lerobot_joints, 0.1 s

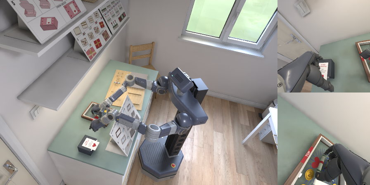R joints 24 90 -105 59 60 -66 80, 683 -222 24, 0 0 -100, 83 -56 0, 42, tips 16 7 124, 14 83 125, 7 45 62, -10 43 56, -22 41 51. L joints 13 111 -106 53 98 -55 41, 692 42 202, 1 -14 -99, -100 8 -2, 64, tips 15 7 125, 15 -101 125, 6 -44 74, -9 -40 66, -21 -40 60. Torso joints 479. Base. Camera 694 877 1422, -24 -67 -70, -96 25 9
{"right_j1.pos": 24.1, "right_j2.pos": 89.9, "right_j3.pos": -105.1, "right_j4.pos": 58.8, "right_j5.pos": 60.3, "right_j6.pos": -66.5, "right_j7.pos": 80.5, "right_grip.pos": 44, "right_thumb_x.pos": 16.4, "right_thumb_y.pos": 6.8, "right_thumb_z.pos": 124.3, "right_index_x.pos": 14.3, "right_index_y.pos": 82.8, "right_index_z.pos": 125.1, "right_middle_x.pos": 6.6, "right_middle_y.pos": 44.7, "right_middle_z.pos": 62.4, "right_ring_x.pos": -10.0, "right_ring_y.pos": 43.2, "right_ring_z.pos": 55.7, "right_little_x.pos": -21.7, "right_little_y.pos": 41.3, "right_little_z.pos": 51.1, "left_j1.pos": 13.0, "left_j2.pos": 110.8, "left_j3.pos": -105.7, "left_j4.pos": 53.3, "left_j5.pos": 98.5, "left_j6.pos": -55.2, "left_j7.pos": 41.1, "left_grip.pos": 67, "left_thumb_x.pos": 15.0, "left_thumb_y.pos": 6.9, "left_thumb_z.pos": 124.6, "left_index_x.pos": 15.2, "left_index_y.pos": -100.7, "left_index_z.pos": 125.3, "left_middle_x.pos": 6.3, "left_middle_y.pos": -43.6, "left_middle_z.pos": 74.3, "left_ring_x.pos": -9.5, "left_ring_y.pos": -40.3, "left_ring_z.pos": 66.5, "left_little_x.pos": -21.2, "left_little_y.pos": -39.5, "left_little_z.pos": 59.6, "t1.pos": 478.6, "forward.pos": 0.0, "left.pos": 0.0, "turn_left.pos": 0.0}

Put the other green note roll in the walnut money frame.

{"right_j1.pos": 24.1, "right_j2.pos": 89.9, "right_j3.pos": -105.1, "right_j4.pos": 58.8, "right_j5.pos": 60.3, "right_j6.pos": -66.5, "right_j7.pos": 80.5, "right_grip.pos": 29, "right_thumb_x.pos": 15.9, "right_thumb_y.pos": 7.7, "right_thumb_z.pos": 124.3, "right_index_x.pos": 14.8, "right_index_y.pos": 81.8, "right_index_z.pos": 125.2, "right_middle_x.pos": 6.6, "right_middle_y.pos": 44.7, "right_middle_z.pos": 62.3, "right_ring_x.pos": -10.2, "right_ring_y.pos": 43.5, "right_ring_z.pos": 55.4, "right_little_x.pos": -21.2, "right_little_y.pos": 41.3, "right_little_z.pos": 51.1, "left_j1.pos": 13.0, "left_j2.pos": 110.8, "left_j3.pos": -105.7, "left_j4.pos": 53.3, "left_j5.pos": 98.5, "left_j6.pos": -55.2, "left_j7.pos": 41.1, "left_grip.pos": 66, "left_thumb_x.pos": 15.7, "left_thumb_y.pos": 6.9, "left_thumb_z.pos": 124.3, "left_index_x.pos": 15.2, "left_index_y.pos": -100.7, "left_index_z.pos": 125.5, "left_middle_x.pos": 6.3, "left_middle_y.pos": -43.7, "left_middle_z.pos": 74.6, "left_ring_x.pos": -9.5, "left_ring_y.pos": -40.3, "left_ring_z.pos": 66.5, "left_little_x.pos": -21.1, "left_little_y.pos": -39.6, "left_little_z.pos": 59.7, "t1.pos": 478.6, "forward.pos": 0.0, "left.pos": -0.1, "turn_left.pos": 0.0}
